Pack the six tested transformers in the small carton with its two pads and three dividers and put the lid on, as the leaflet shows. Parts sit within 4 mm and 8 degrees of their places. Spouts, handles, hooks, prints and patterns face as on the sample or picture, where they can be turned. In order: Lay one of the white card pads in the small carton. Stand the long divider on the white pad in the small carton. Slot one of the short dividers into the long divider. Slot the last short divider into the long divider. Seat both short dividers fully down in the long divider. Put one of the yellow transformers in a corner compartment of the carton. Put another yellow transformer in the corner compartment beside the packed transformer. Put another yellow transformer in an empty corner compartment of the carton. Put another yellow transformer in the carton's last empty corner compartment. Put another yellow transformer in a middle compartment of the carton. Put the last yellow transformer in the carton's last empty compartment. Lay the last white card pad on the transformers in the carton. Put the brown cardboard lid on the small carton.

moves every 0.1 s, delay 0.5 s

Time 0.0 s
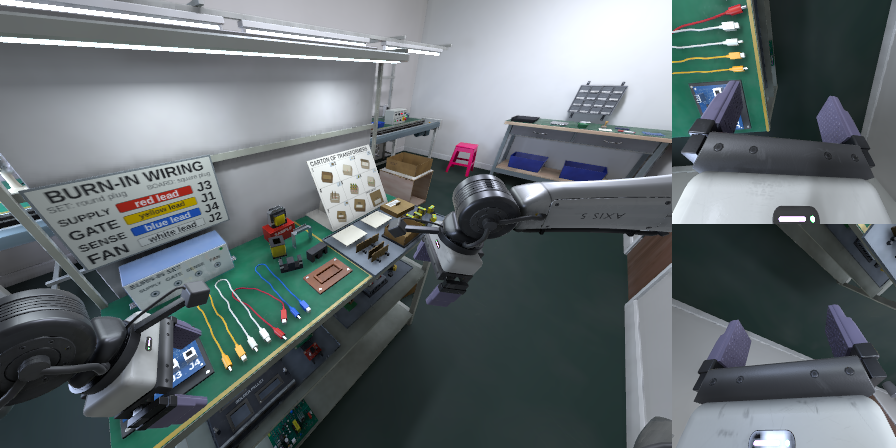C533 R546585327484598514506487599094e629529291 L446591289533591525549506413094e394575209

hold
B500498500
B500494501
B500489503
B500483504
B500477506
B500471507
B499465508
B499460509
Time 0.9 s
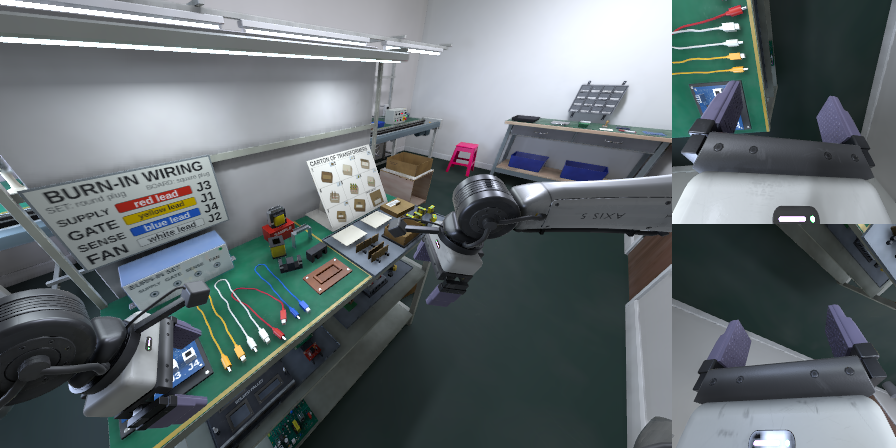C534 R546586330484598514505487599094e629530294 L447592292533591525549506413094e394576212

B499455510
B499451512
B498447513
B497443513
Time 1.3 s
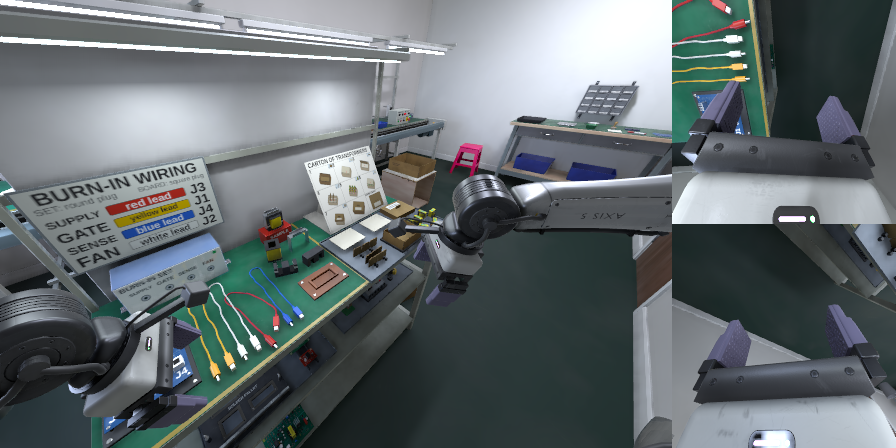C534 R545585332484598514504487599094e628529295 L446591292533591526550506413094e393575211

B496439514
B495436515
B495433516
B494430516
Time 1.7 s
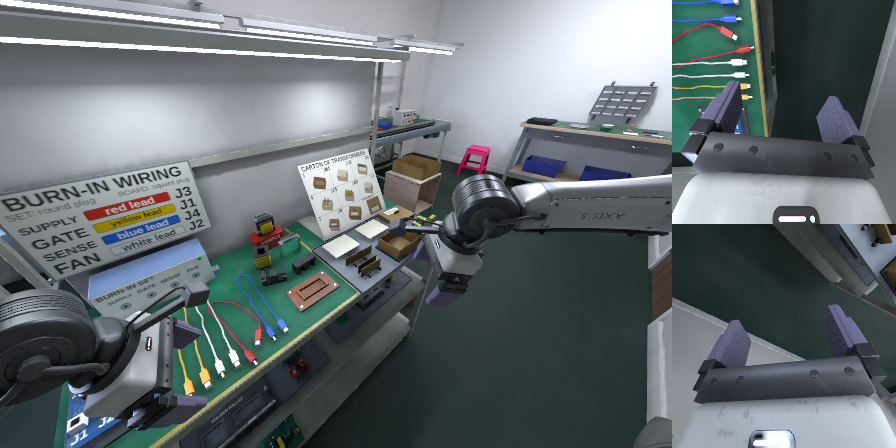C533 R546583336484598514504487599094e628527299 L447589297533591526550506414094e393573215

B492428517
B492427517
B491427517
B489426517
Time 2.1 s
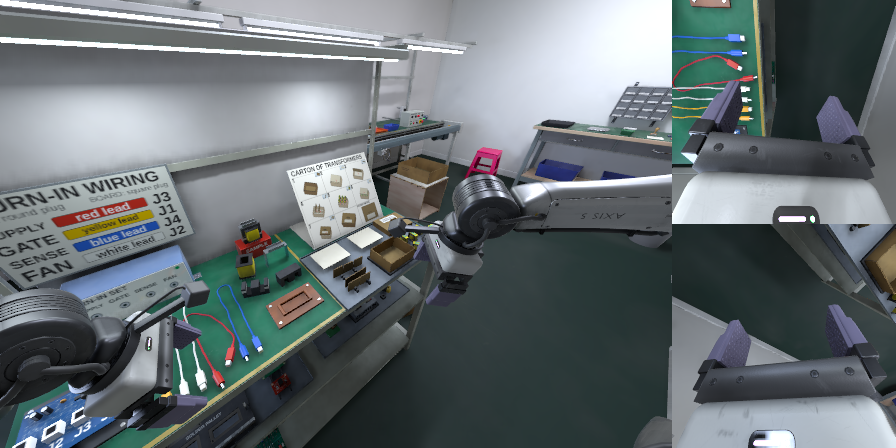C534 R551586329484598514505487599094e632530291 L452592290533591525549506413094e397576209

B488425518
B488426518
B487427517
B486429517
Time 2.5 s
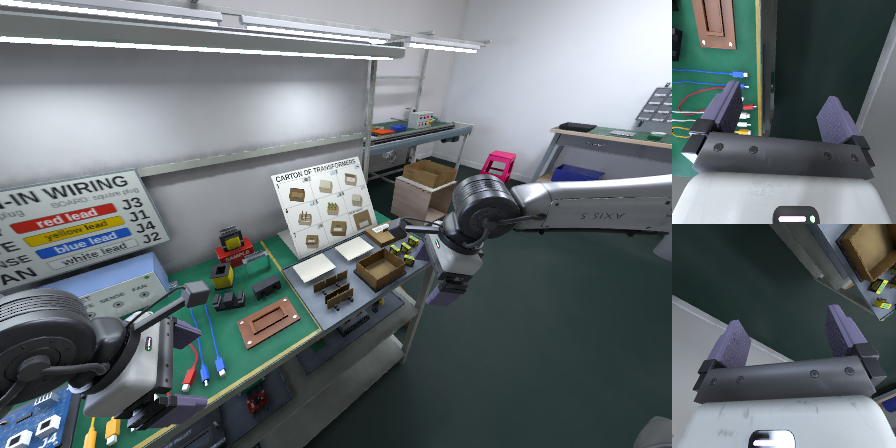C533 R549582333484598513503487599094e630527296 L451589292532591526551506414094e396572210

B485430517
B485433516
B485436515
B485439514
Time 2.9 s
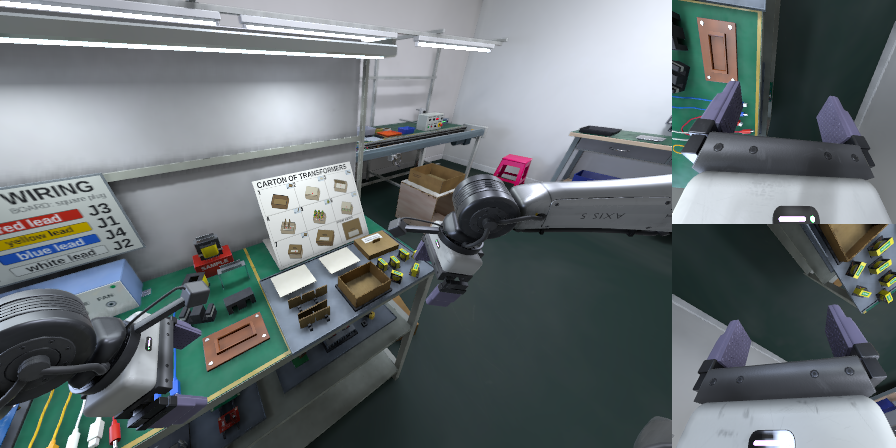C533 R550584329484598514505487599094e630528291 L450591291533591525549506413094e395574209

B485442514
B485446513
B486451512
B487455511
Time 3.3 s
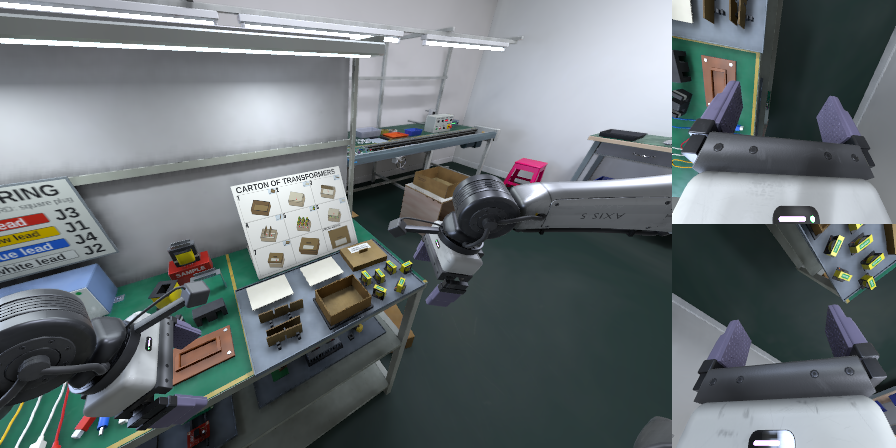C533 R547586330484598514505487599094e627530292 L447592291533591525549506413094e392576210

B488460510
B489465509
B491470507
B492475506
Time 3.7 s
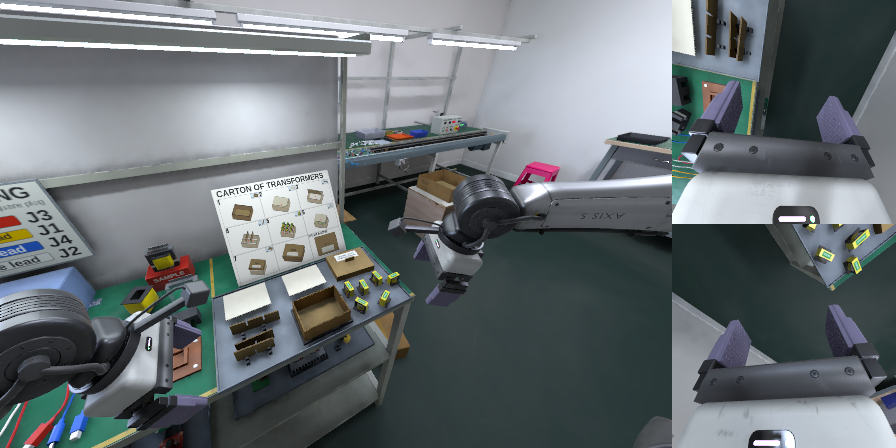C534 R549589330484598514504487599094e630534293 L450596290533591526550506414094e396580208

B493480505
B495486504
B497492502
hold
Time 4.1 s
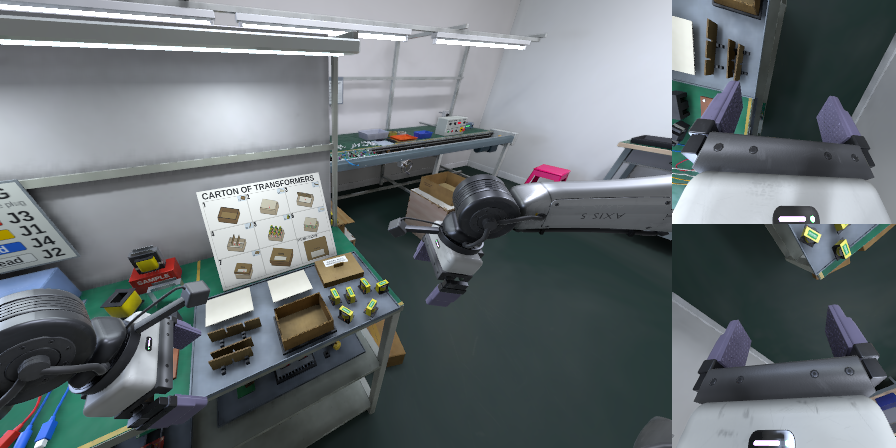C533 R551583326484598514505487599094e633528289 L452590288533591525549506413094e398574207

hold
hold
hold
R501501502500500501500
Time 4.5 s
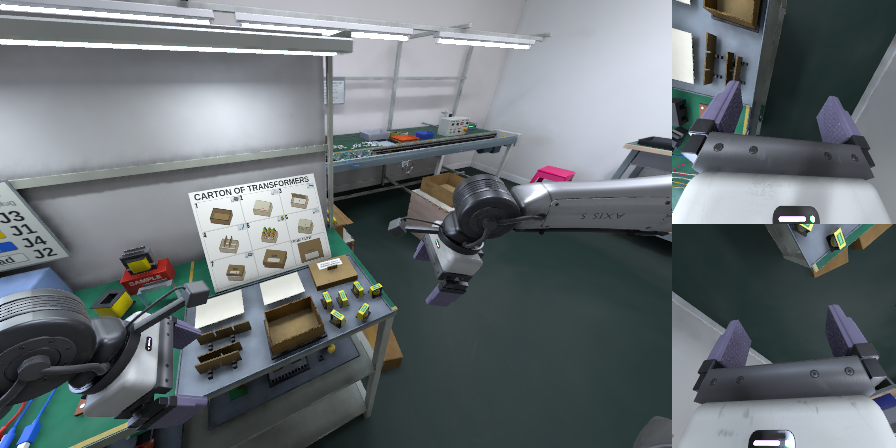C533 R549581329484598514504487599094e632525293 L450587289533591526550506413094e398571209

R502503504500501502500e504509503
R502504506499502503500e507516505
R502506508499502504500e508521507
R502509510499501505500e509526509
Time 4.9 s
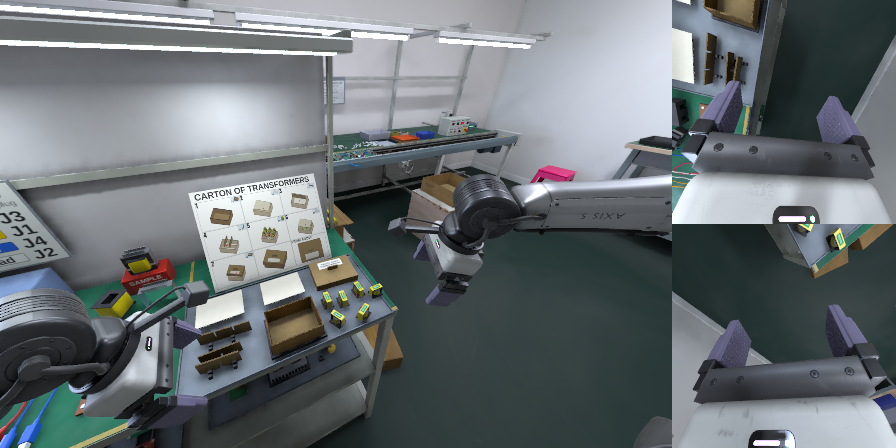C533 R549581328484598514504487599094e632525293 L449587289533591525550506413094e398571209

R501512511498501505500e509531512
R498515513498502506500e507537515
R494517514498501506500e504541518
R490518513498500506500e500545521
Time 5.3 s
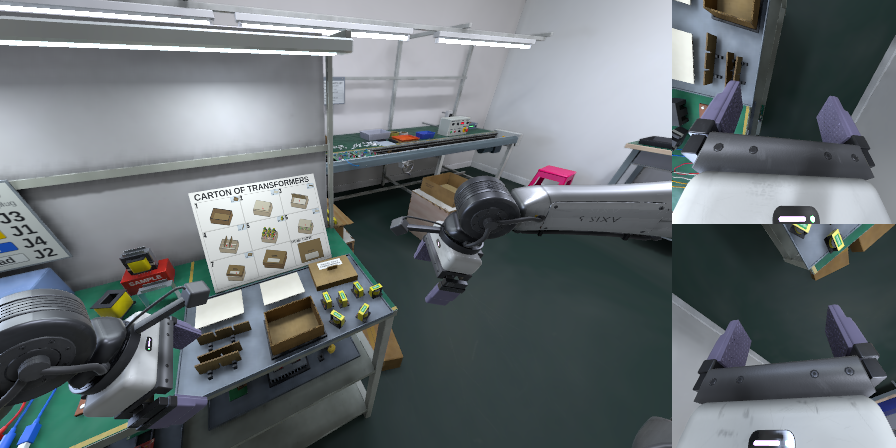C533 R549582330481597513507488599094e634529294 L449587289533591525550506413094e398571209

R484520513498499506500e495547524
R477521512498498506500e487546527
R471521511498497505500e481543529
R465520509499495504500
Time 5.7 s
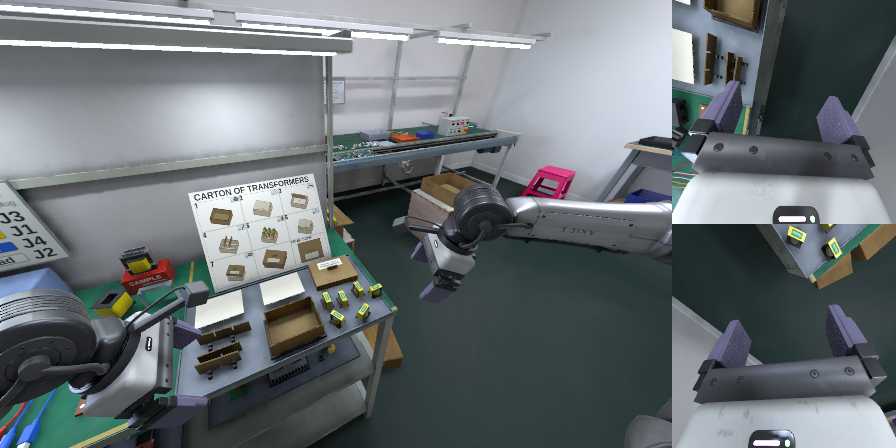C533 R549587336473596511510491599094e637542299 L449587289533591525550506413094e398571209

R459517506501494502500
R453515503502493501500e460534533
R448510501503492501500e455523531
R447505498505491500500e452513529
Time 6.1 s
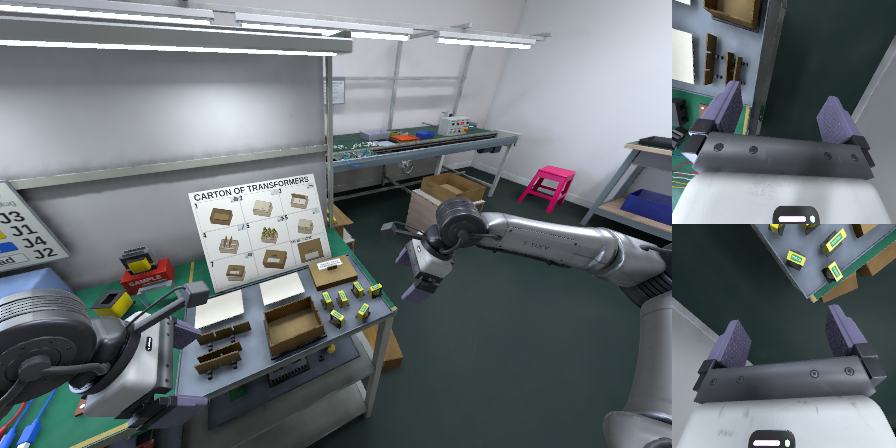C533 R541596341464593507508495600094e635561309 L449587289533591525550506413094e398571209

R447503495506491499500e450510526
R448499492507492498500e449503523
R449496491508492497500e449497520
R453493490509492497500e450493516
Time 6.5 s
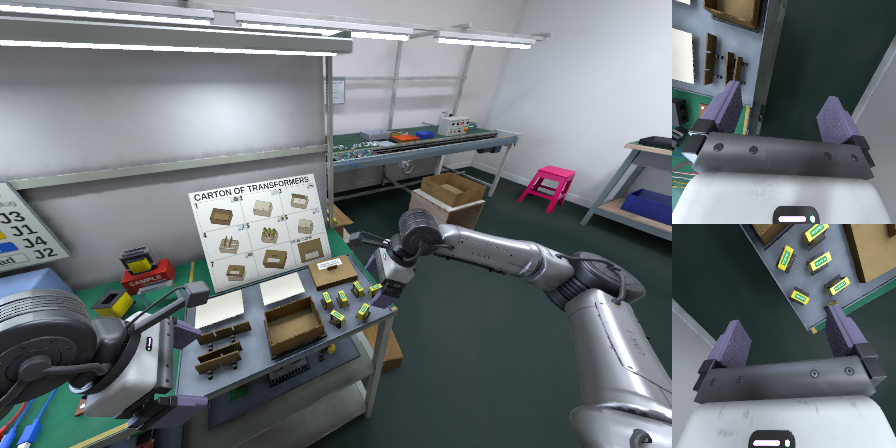C533 R523603343461592504498495600094e621579322 L449587289533591525550506413094e398571209

R458491489510493497500e453489512
R463491489510493497500e458486509
R468491490510494498500e464484506
R473491492509495498500e470486504
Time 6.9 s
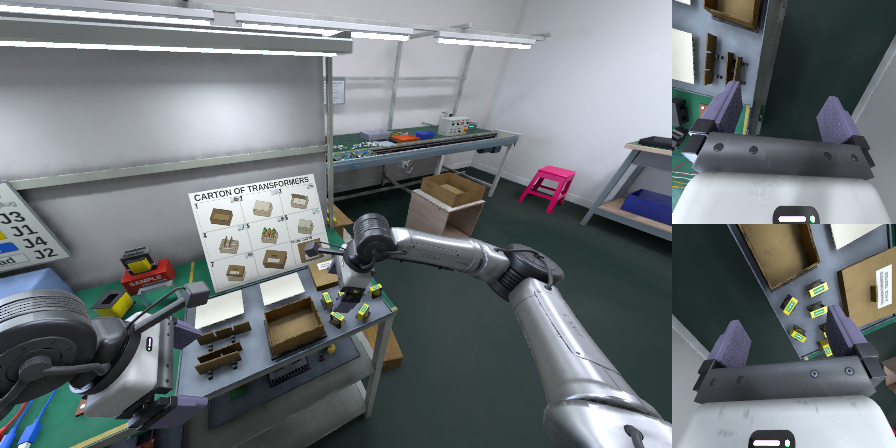C533 R500604341463592508485486598094e599583334 L449588289533591525550506413094e398571209

R478491492507496498500e475488503
R484494494506498499500e482491501
R490495496504499499500e487491500
R495497498502499499500
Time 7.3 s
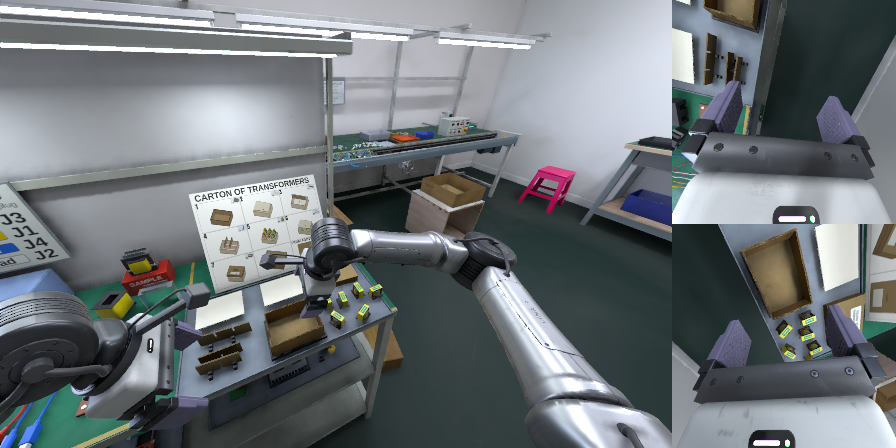C533 R483601336466592517474473593094e579579339 L449589289533591525550506413094e398572209

hold
hold
hold
hold
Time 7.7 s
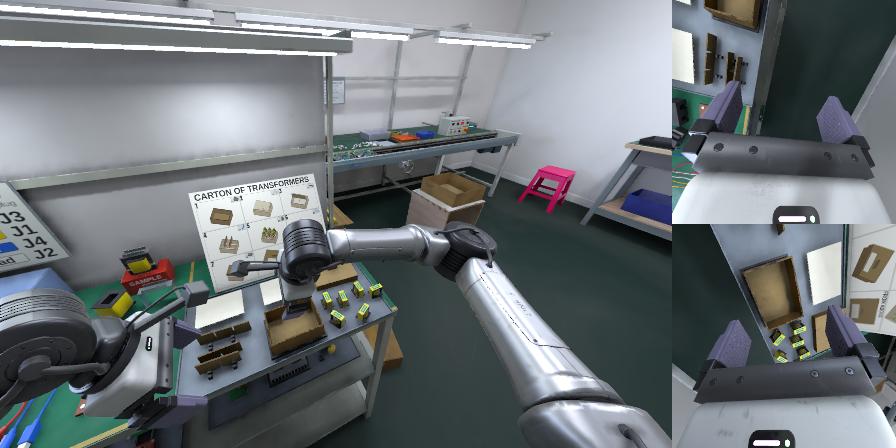C533 R474597333467591525469464588094e568573340 L449587289533591525550507413094e398571209

R499503502
R497507505
R494514512
R492520517
R492520518
R494516515
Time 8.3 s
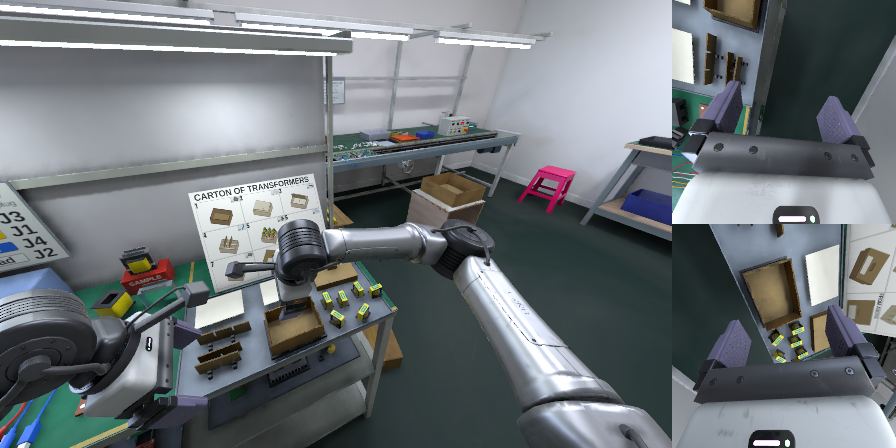C533 R473597333467591526468464588094e566571340 L449587289533591525550506413094e398571209

R496509509
R498504504
R499501502
R500500501
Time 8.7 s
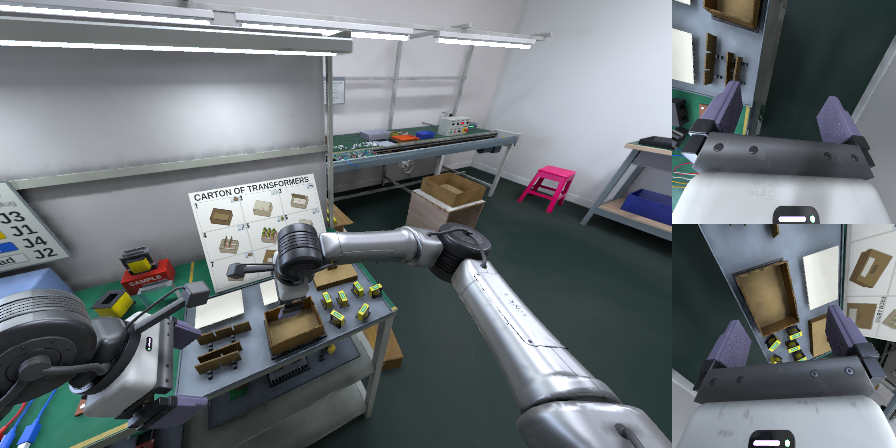C533 R471602337467591526468464588094e565574340 L449587289533591525550506413094e398571209

hold
hold
hold
R498502505501500500470
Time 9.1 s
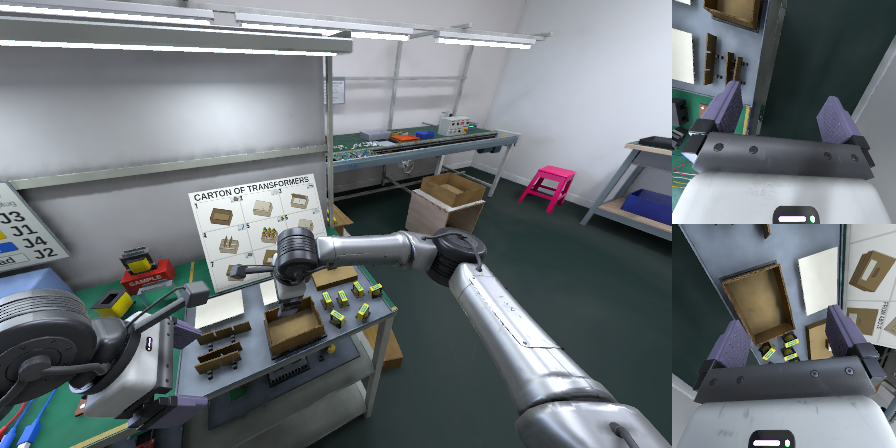C533 R469607342467591526468464588094e564577340 L449587289533591525550506413094e398571209

R496507511503500499500
R493520523507501497500
R489532533510501495500
R487538537511501495500
R488538536511501495500
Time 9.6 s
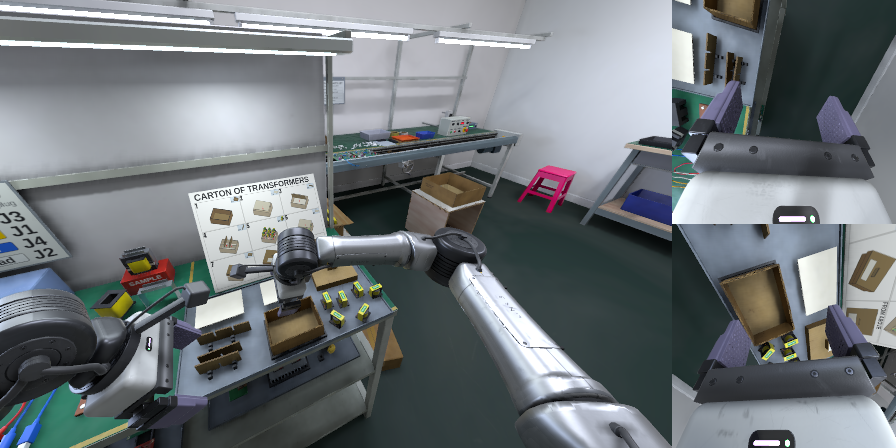C533 R469607342467591526468463587094e564577340 L449587289533591525550506413094e398571209

R491532530510501496500
R493525522508500497500
R496515513505500498500
R498508506
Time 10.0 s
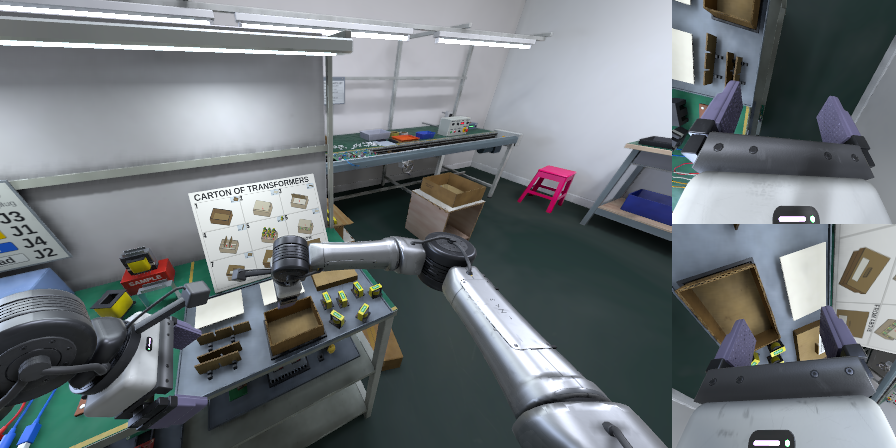C533 R465617353472589536467456584076e561579340 L449587289533591525550506413094e398571209

R499502502501500500500
hold
hold
R499504503
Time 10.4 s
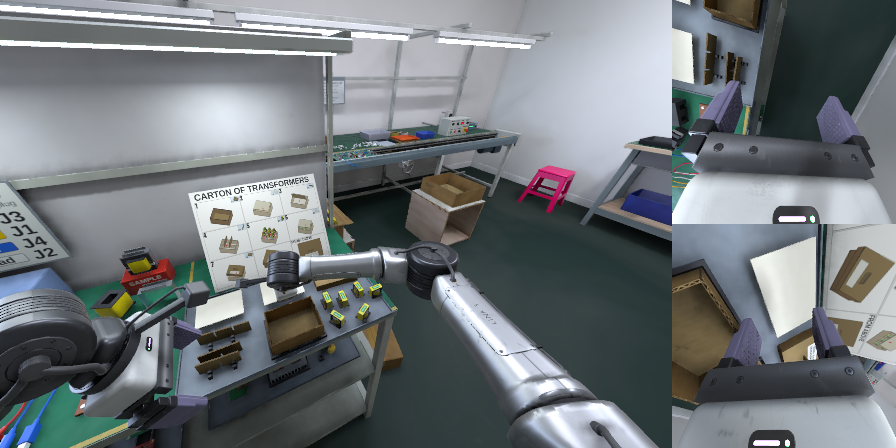C533 R462629364477585547465448578064e554584339 L449587289533591525550506413094e398571209

R497509506
R496514508
R495517509
R495518510
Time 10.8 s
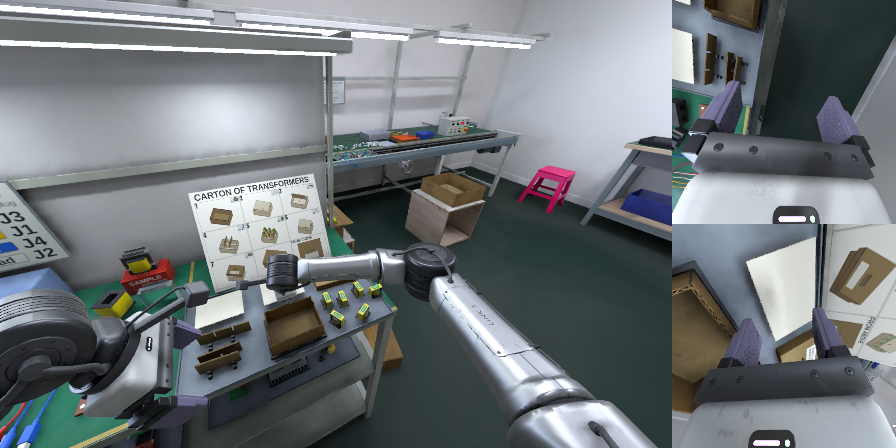C533 R461630365478585548465447577064e553585339 L449587289533591525550506413094e398571209

R495516509
R497510506
R498505503
hold
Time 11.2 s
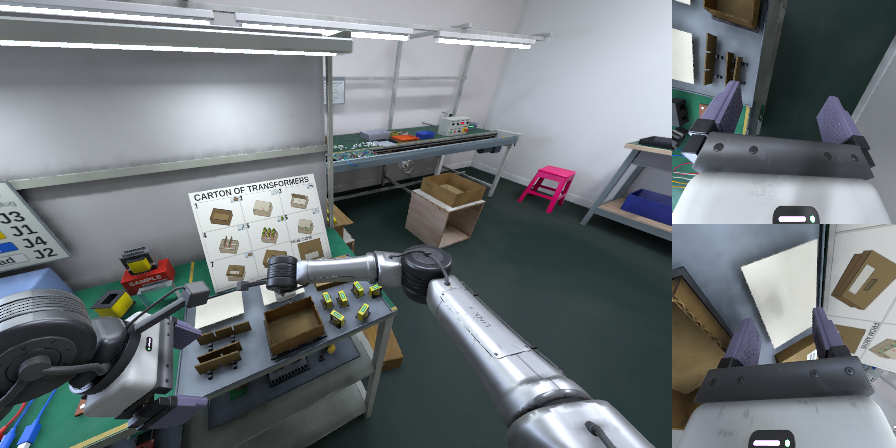C533 R460634368478585548465447577064e552587338 L449587289533591525550506413094e398571209

hold
R500500500500501500460
R500500500500501500460
R500500500500500500460
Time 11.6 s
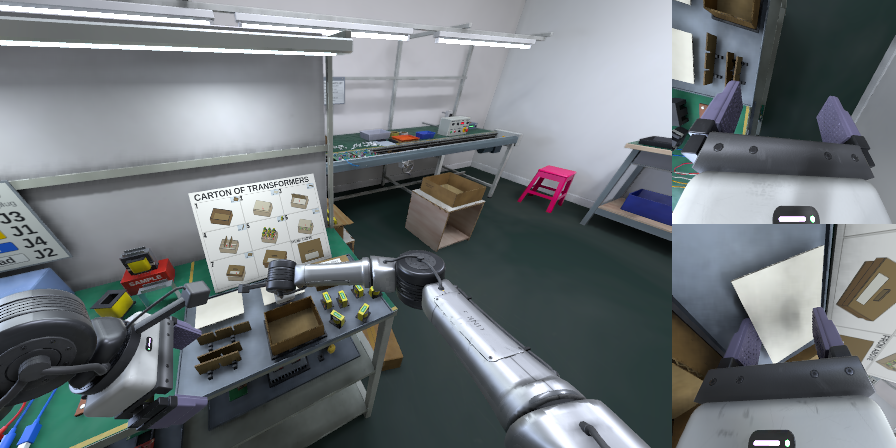C533 R458640371478585548465447577064e549590337 L449587289533591525550506413094e398571209

hold
R501500500500500500460
R500500500500500500460
R500500500
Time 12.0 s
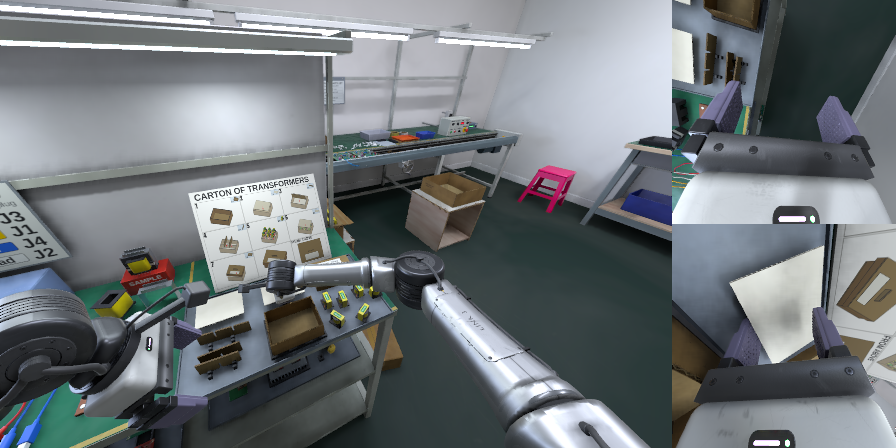C533 R458640371478585548465447577064e549590337 L449587289533591525550506413094e398571209

hold
hold
hold
hold
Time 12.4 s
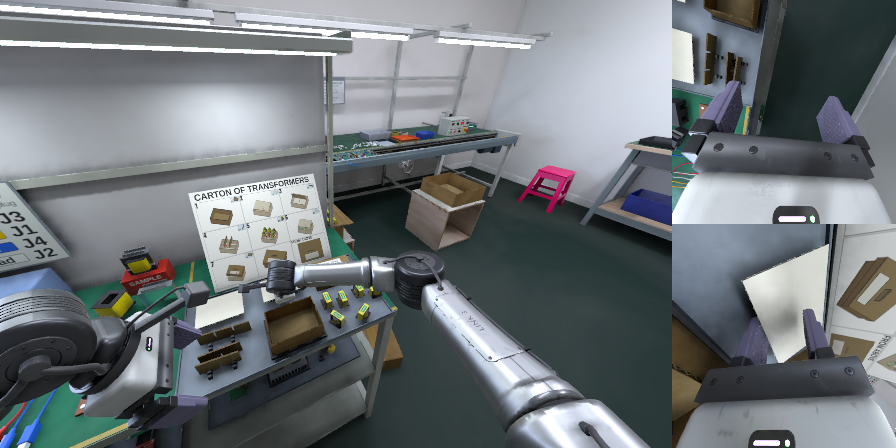C533 R458640371478585548465447577040e549590337 L449587289533591525550506413094e398571209

hold
R500500500500500500497
hold
R500501500500500500497
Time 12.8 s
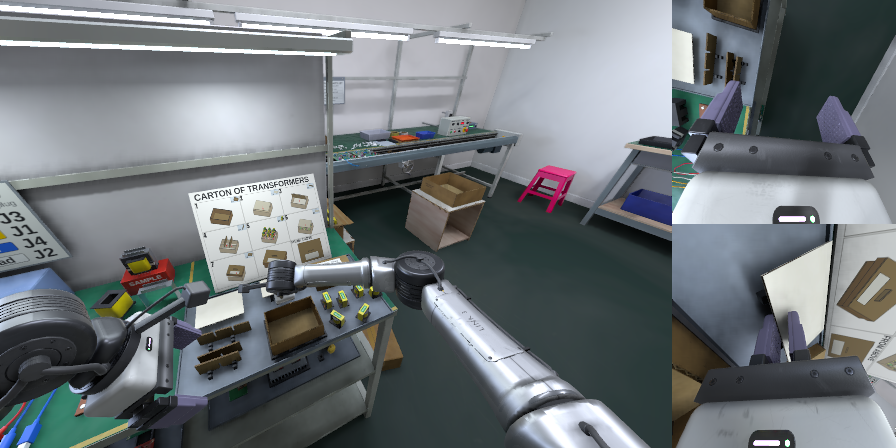C533 R458640371478585548465447577013e549590337 L449587289533591525550506413094e398571209

hold
R500500500
R500498500501500500500
R500495501503500501500
R500493502506500502500
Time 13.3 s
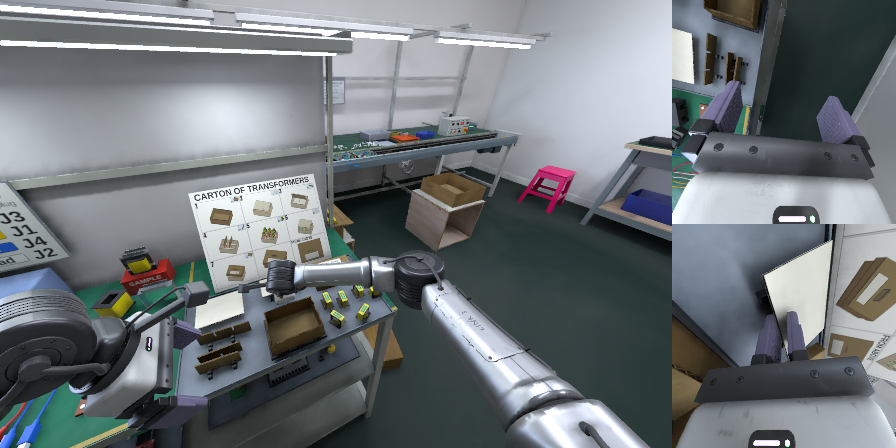C533 R458640371478585549465447577010e549590337 L449587289533591525550507413094e398571209

R499491503509500504497
R498489503512500506500
R498486501514500507500
R500483500515500507500e508496502
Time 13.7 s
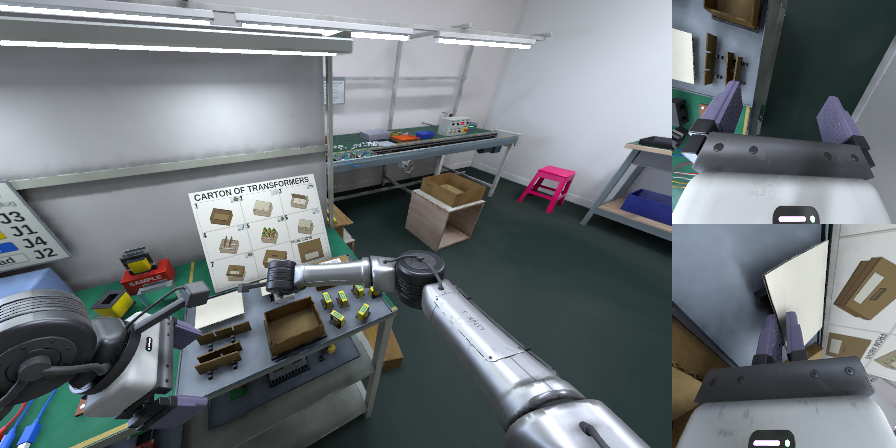C533 R458639371477584550466445576009e549590337 L449587289533591525550506413094e398571209

R501479498512500505497
R502475496
R505475490
R510478480499500499507
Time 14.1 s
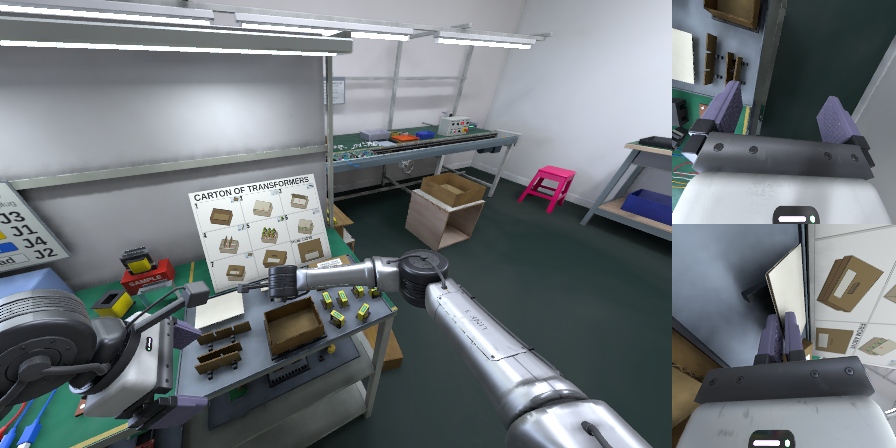C533 R458635372472574562470432567005e551590338 L449587289533591525550506413094e398571209

R515483467498500499500
R520487455497500499500
R523490449496500498500
R523492449496500498500e509493501
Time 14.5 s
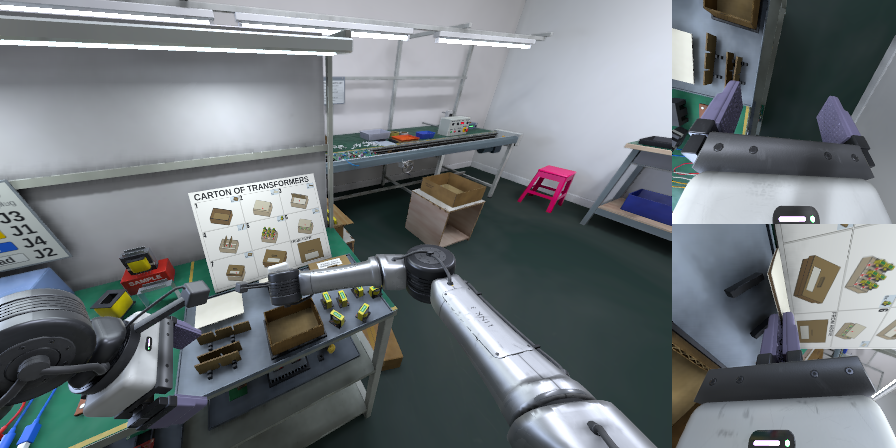C534 R458625371468563571474422557003e554587339 L449587289533591525550506413094e398571209

R520495455497500498500
R516496465497500498500
R511499476
R505500487
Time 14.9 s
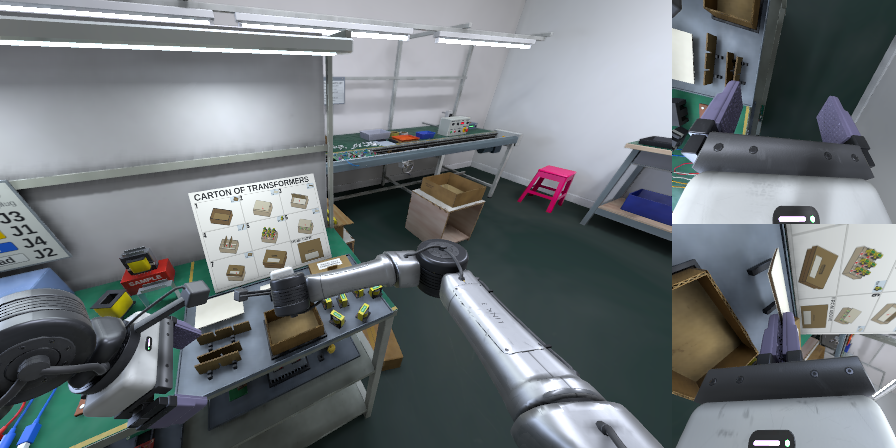C533 R465618356468565569473424559003e559584340 L449587289533591525550506413094e398571209

R502501494
hold
R500500500
hold
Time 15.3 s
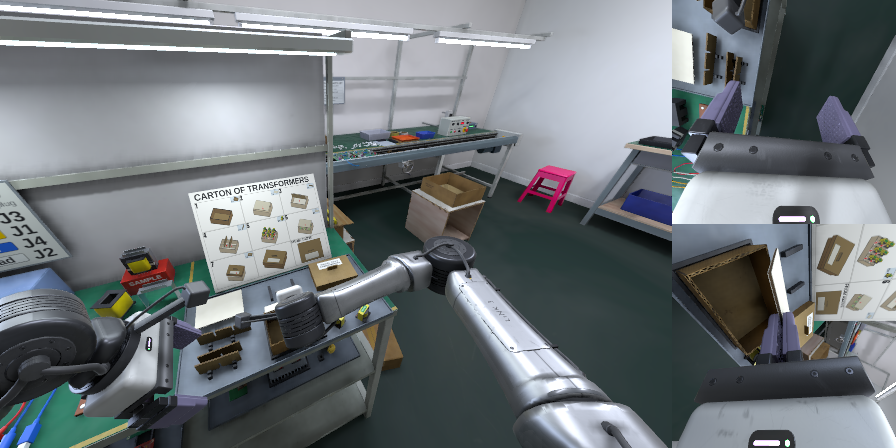C533 R473616338470569566471427562003e562582340 L449587289533591525550506413094e398571209

hold
R500502500499500500500
R499504500
R499506501
R499508501
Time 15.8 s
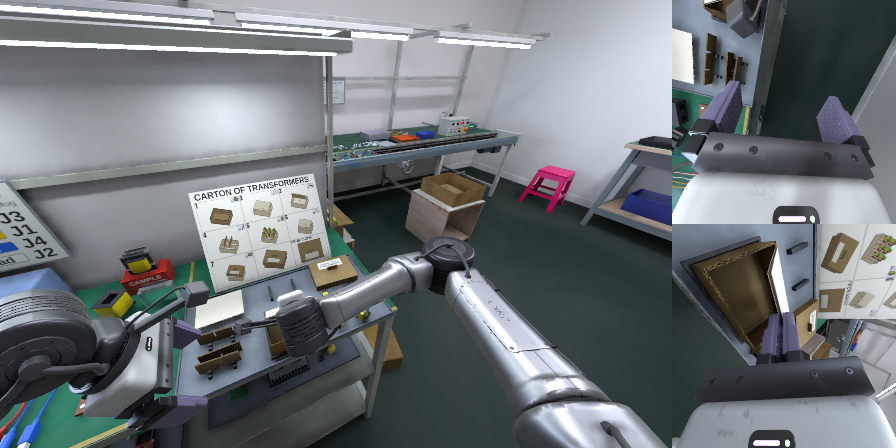C533 R474616336470569566471428563003e562582340 L449587289533591525550506413094e398571209

R500512501
R500517501
R500521500
R500521500
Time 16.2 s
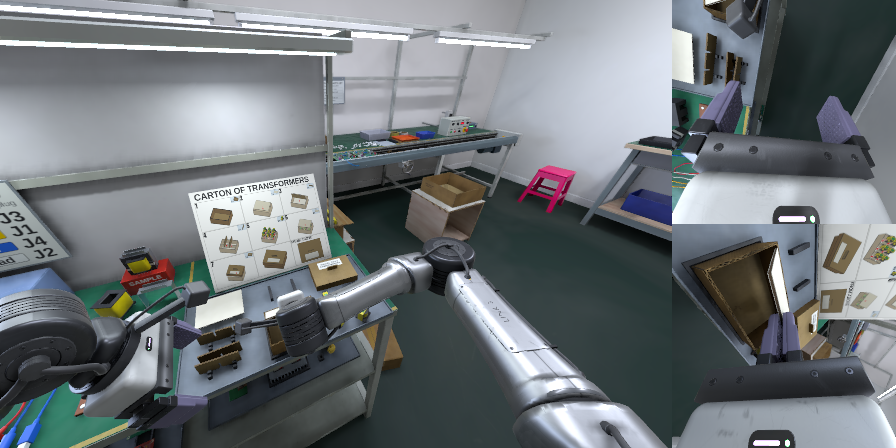C533 R474617336470570565471428563003e562582340 L449587289533591525550506413094e398571209

R500517500
R499511501500499500500
R499506501
R500502500
